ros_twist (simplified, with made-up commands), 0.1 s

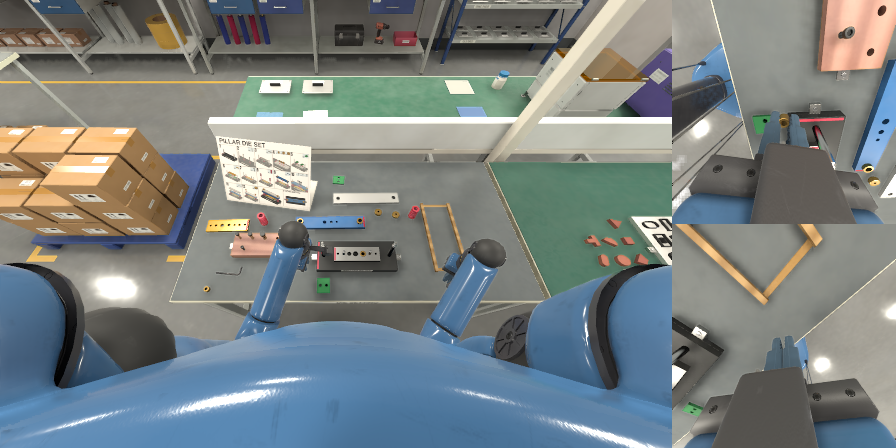R 317 -382 98, 1 0 -100, -57 -82 0, 5. L 363 112 106, 0 1 -100, 97 -23 0, 15. Base. Head 0 60. Camera 96 0 848, 50 0 -87, 0 -100 0

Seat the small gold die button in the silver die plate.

right_twist: {linear: {x: 0.000, y: 0.000, z: 0.000}, angular: {x: 0.00, y: 0.00, z: 0.00}}
right_gripper: {position: 0.007}
left_twist: {linear: {x: 0.012, y: -0.200, z: 0.016}, angular: {x: 0.00, y: 0.04, z: 0.23}}
left_gripper: {position: 0.000}
cmd_vel: {linear: {x: 0.000, y: 0.000}, angular: {z: 0.00}}
head: {pan: 0.00, tilt: 0.00}
